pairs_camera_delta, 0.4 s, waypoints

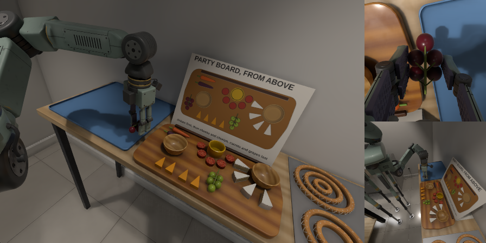R -146 10 551, -17 79 58, -77 -47 42, 43. Base. Camera 435, 16 -80 -58

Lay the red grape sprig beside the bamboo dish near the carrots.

position x=+31 y=+57 z=-6 rotation rx=+1.8 ry=-8.8 rz=-6.7 grip=-6 | base forward=+0 left=+0 turn_left=+0.0
